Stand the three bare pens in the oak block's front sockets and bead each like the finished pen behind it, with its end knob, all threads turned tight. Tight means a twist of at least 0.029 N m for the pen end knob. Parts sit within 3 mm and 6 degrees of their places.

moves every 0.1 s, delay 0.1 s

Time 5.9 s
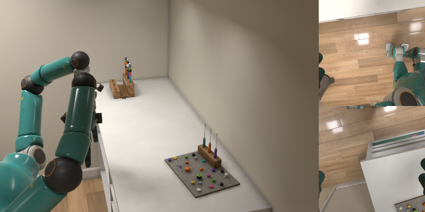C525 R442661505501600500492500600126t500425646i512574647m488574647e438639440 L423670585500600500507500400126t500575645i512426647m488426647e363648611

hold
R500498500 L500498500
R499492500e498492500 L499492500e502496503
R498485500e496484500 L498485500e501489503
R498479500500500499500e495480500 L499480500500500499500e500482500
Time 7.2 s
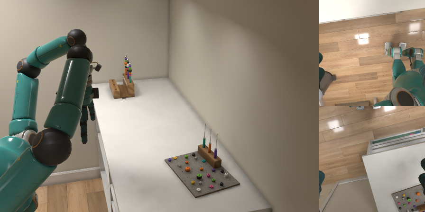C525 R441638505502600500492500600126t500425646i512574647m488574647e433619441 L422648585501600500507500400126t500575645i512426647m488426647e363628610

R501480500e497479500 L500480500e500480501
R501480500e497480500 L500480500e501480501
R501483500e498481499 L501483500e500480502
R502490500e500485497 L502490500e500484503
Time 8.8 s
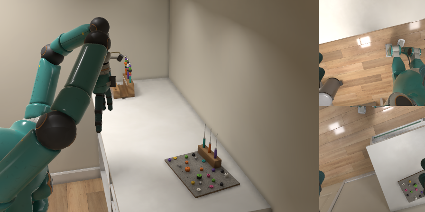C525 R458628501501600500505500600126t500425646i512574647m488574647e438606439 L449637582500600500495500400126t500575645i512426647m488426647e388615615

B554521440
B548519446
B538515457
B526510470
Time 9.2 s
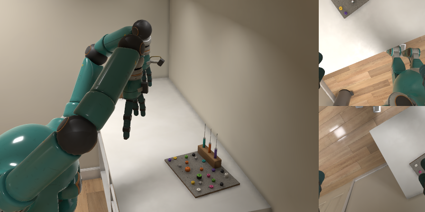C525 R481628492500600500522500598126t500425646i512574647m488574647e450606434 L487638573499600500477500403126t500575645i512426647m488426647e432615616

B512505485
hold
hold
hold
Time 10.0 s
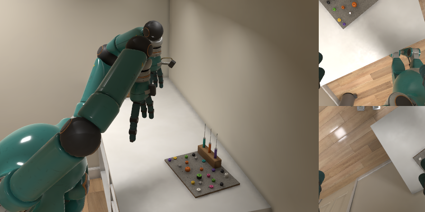C525 R485628489501600500526500597126t500425646i512574647m488574647e453606432 L493637570500600501474500404126t500575645i512426647m488426647e446615615

hold
hold
R495503492500502500500
R489505482500504500500
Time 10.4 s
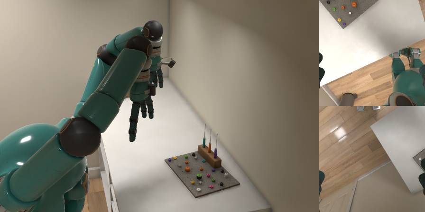C525 R484628489501600500526500596126t500425646i512574647m488574647e453606432 L493637570500600501474500404126t500575645i512426647m488426647e446615615

R482507472500505500500
R478509465500507500500
R475511461500508500500e480505455
R474512459500508501500e476506455
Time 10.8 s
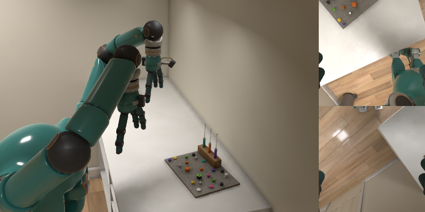C525 R476632476501600500535500594126t500425646i512574647m488574647e450608418 L493637570500600500474500404126t500575645i512426647m488426647e446615615

R474512458500509501500e474509457
R474512457500509501500e472512458
R474512458500508501500e470513461
R473512458500508501500e467514463
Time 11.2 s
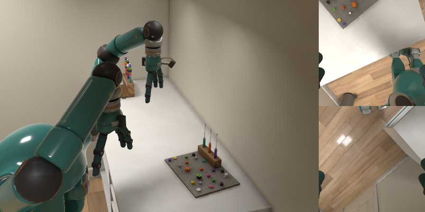C525 R465638457501600500547499588126t500425646i512574647m488574647e438612398 L493637570500600500474500404126t500575645i512426647m488426647e446615615

R473513458500509500500
R474512459499509500500
R474512458499508501500
R474512458500508501500
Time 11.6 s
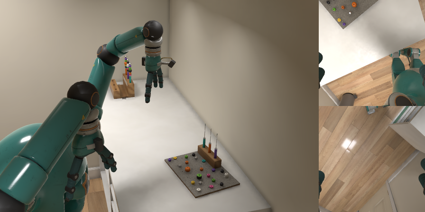C525 R454643438501600500558499581126t500425646i512574647m488574647e423619382 L493637570500600500474500404126t500575645i512426647m488426647e446614615

R476511462500508501500e454515482
R479509467499507501500e452508489
R484506476500505500500e463506494
R490505484500503500500e477506496
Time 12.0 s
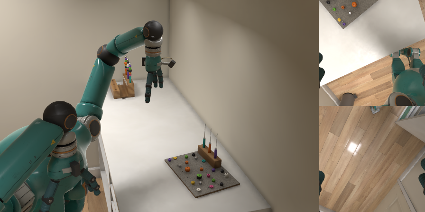C525 R444648422500600500567500574126t500425646i512574647m488574647e404626374 L493637570500600500474500404126t500575645i512426647m488426647e446615615

R496504493
R499502498499501500500
hold
R500499500500500500500
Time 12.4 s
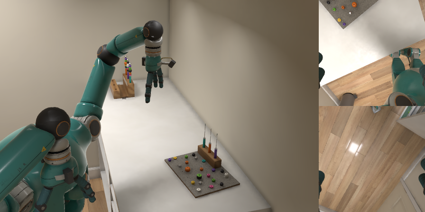C525 R442649420500600500568500573126t500425646i512574647m488574647e397628372 L493637570500600500474500404126t500575645i512426647m488426647e446615615

hold
R501500500 L500500501500499500500
L501501503500497500500
L503501505500494499500
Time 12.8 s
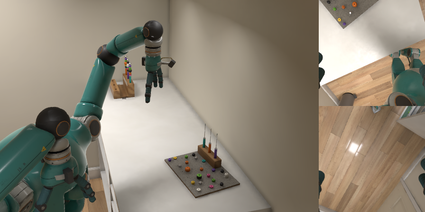C525 R442649419500600500568500573126t500425646i512574647m488574647e397628372 L493637570500600501475500403126t500575645i512426647m488426647e446615615

L504502508499491499500e497502504
L504502511499488499500e495503505
L505503513499484498500e495504506
L506505515499481498500e495506507
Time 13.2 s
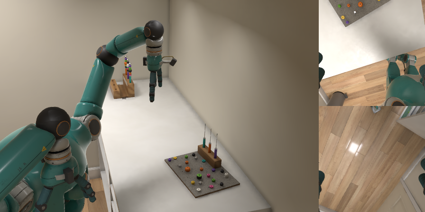C525 R442649420500600500568500573126t500425646i512574647m488574647e397628372 L495638574501600499490500401126t500575645i512426647m488426647e445616616

L507506518498479499500e495507508
L508507520498477499500e495508509
L509508521498475499500e496509509
L509511522498473499500e496510510
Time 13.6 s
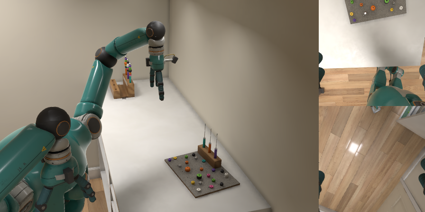C525 R442649420500600500568500573126t500425646i512574647m488574647e397628372 L498641582504600497523496403126t500575645i512426647m488426647e443619620

L509513523497472500500e496512510
L509514523497471500500e497513510
L510516523497469500500e498514510
L510518522497469501500e499513510
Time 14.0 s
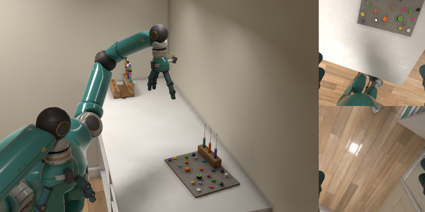C525 R442649420500600500568500573126t500425646i512574647m488574647e398628372 L502647592506600495562492422126t500575645i512426647m488426647e441624625

L511520521497469502500e501514509
L511521519498469503500e503515508
L511523517498469503500e504515508
L511523515498470503500e504515507
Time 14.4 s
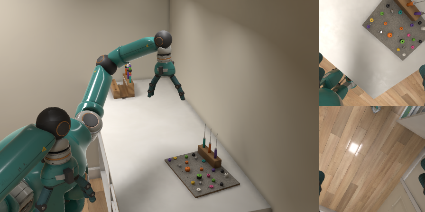C525 R442649420500600500568500573126t500425646i512574647m488574647e397628372 L507656601506600493591492459126t500575645i512426647m488426647e441631629

L511523513498471503500e505514506
L511524511499472503500e506514505
L510523508500473503500e507513504
L509523506500474504500e508512503
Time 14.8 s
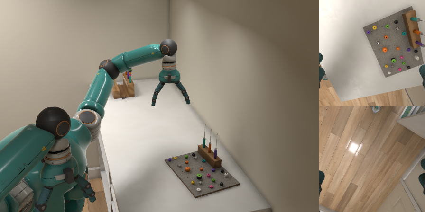C525 R442649420500600500568500573126t500425646i512574647m488574647e397628372 L512666606505600493600495502126t500575645i512426647m488426647e443637631

L509521505500476503500e508510502
L510520504501478503500e508509502
L509518502502479503500e509508501
L508516501502481502500e507506500
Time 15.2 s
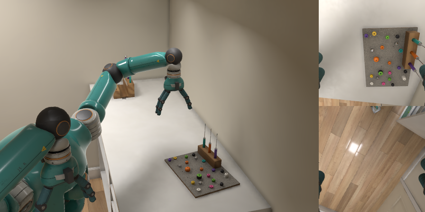C525 R442649420500600500568500573126t500425646i512574647m488574647e397628372 L516675608502600494593500537126t500575645i512426647m488426647e447642633

L507515501502483502500e506506500
L506513501502485501500e506505500
L505511500502487501500e505504500
L504509499501489501500e505503499
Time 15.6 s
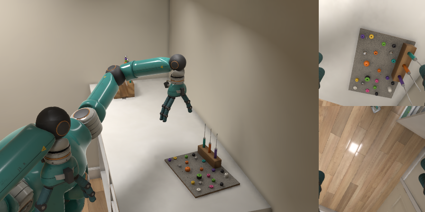C525 R442649420500600500568500573126t500425646i512574647m488574647e397627372 L518681608501600498581501559126t500575645i512426647m488426647e450644633

L504507499501490501500e504502499
L503506500501492501500e504501499
L502503500501495500500e502501500
L501502500
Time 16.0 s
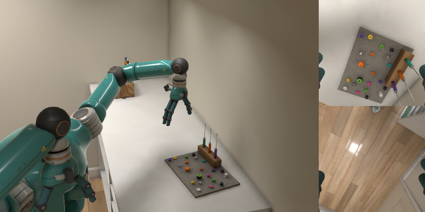C525 R442649420500600500568500573126t500425646i512574647m488574647e397628372 L520684608500600499572501569126t500575645i512426647m488426647e452645632

L500501500501499500500
hold
L500500500500500500500
hold
Lt500497500i500503500m500503500
L509501500499499500500t500489500i500511500m500511500
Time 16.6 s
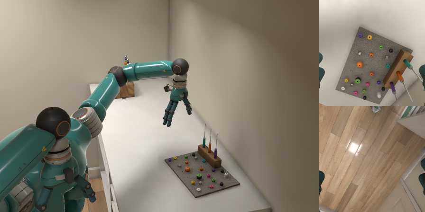C525 R442649420500600500568500573126t500425646i512574647m488574647e397628372 L520685608500600500571500570126t500575645i512426647m488426647e452645632

L520502499499498501500t500488500i500512500m500512500
L533503498499496501500t500490500i500511500m500511500
L544503497498495501500t500492500i500511500m500511500
L550504497498494501500t500494500i500511500m500511500
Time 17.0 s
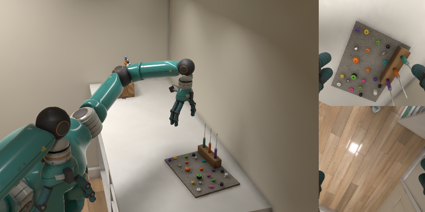C525 R442649420500600500568500573126t500425646i512574647m488574647e397628372 L528685608499600499569502573107t500563646i512439647m488439647e459643629

L552504497498494501500t500494500i500511500m500511500
L549507497498494501500t500494500i500511500m500511500
L543512497499495501500t500493500i500511500m500511500
L528519498499497500500t500492500i500511500m500511500
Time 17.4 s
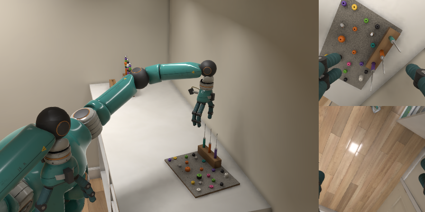C525 R442649420500600500568500573126t500425646i512574647m488574647e397627372 L550687607496600495562506578086t500555646i512452647m488452647e479642616

L511525499t500492500i500512500m500512500
L502527501t500491500i500512500m500512500
L500527501t500491500i500510500m500510500e498504504
L500528500t500491500i500505500m500505500
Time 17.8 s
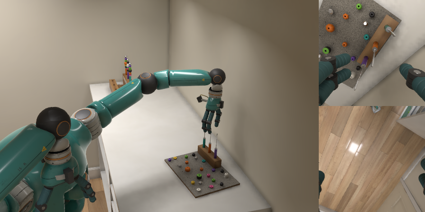C525 R442649420500600500568500573126t500425646i512574647m488574647e397628372 L557697607496600494560507580063t500546646i512465647m488465647e485645612

L500527499t500489500i500503500m500503500
L500525500t500495499i500502499m500502499
L500521500t500490498i500510498m500510498
L500512500t500495500i500501500m500501500
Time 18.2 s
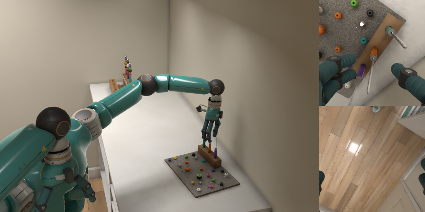C525 R442649419500600500568500573126t500425646i512574647m488574647e398628372 L557709607496600494560507580046t500534646i512471647m488471647e485648613

L501504500t500490498i500506499m500506499
Lt500499501i500496501m500496501
L500500500
Lt500500501i500501501m500501501
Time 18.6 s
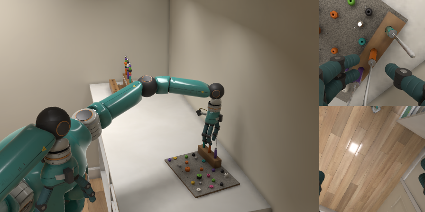C525 R442649419500600500568500573126t500425646i512574647m488574647e398628372 L558713607496600494560507580033t500526645i512476646m488476646e485649613

L499504501501499500500t500498500i500502500m500502500
L499509503t500495499i500505499m500505499
L500511503501499501500t500495500i500506500m500506500
L500510502t500495500
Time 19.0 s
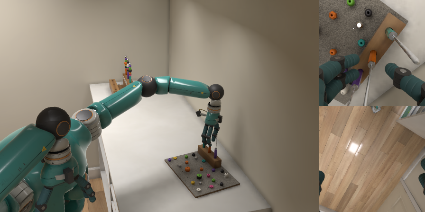C525 R442649419500600500568500573126t500425646i512574647m488574647e398628372 L557715607496600495559506580033t500526645i512476647m488476647e485649613

L500506500t500496500i500504500m500504500
Lt500495500i500505500m500505500
Lt500499500i500501500m500501500
Lt500496499i500504499m500504499
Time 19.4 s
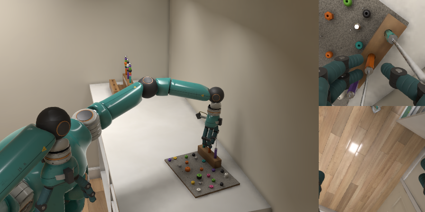C525 R442649420500600500568500573126t500425646i512574647m488574647e398628373 L557717608496600495559507581020t500519645i512482647m488482647e486650613

Lt500495500i500505500m500505500
Lt500496500
Lt500497500i500504500m500504500
Lt500496500i500505500m500505500
Li500505500m500505500
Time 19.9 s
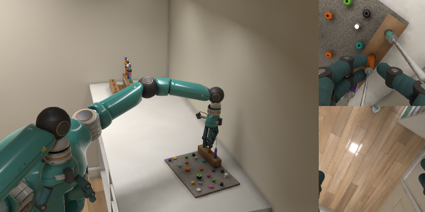C525 R442649420500600500568500573126t500425646i512574647m488574647e398628372 L557717608496600495559507581011t500515645i512487647m488487647e486650613

Lt500496500i500505500m500505500
Lt500496500i500505500m500505500
Lt500496500i500505500m500505500
Lt500498499i500502499m500502499
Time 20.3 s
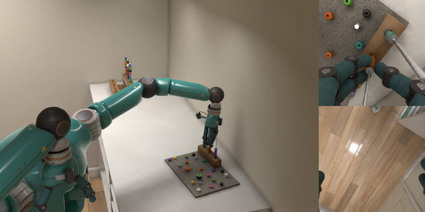C525 R442649420500600500568500573126t500425646i512574647m488574647e398628372 L557717608496600495559507581001t500511646i512493647m488493647e486650613

Lt500496498i500503498m500503498
Lt500493496i500505497m500505497
hold
Lt500492497i500506498m500506498
hold
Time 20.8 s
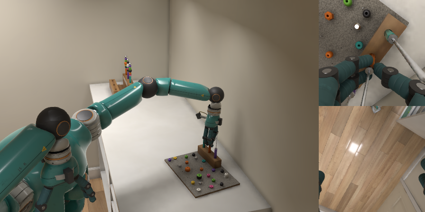C525 R442649420500600500568500573126t500425646i512574647m488574647e398628373 L557717608496600495559507581000t500509644i512494646m488493646e486650613

hold
L500491500i500506497m500506497
L500481500
L500475500
L499473500
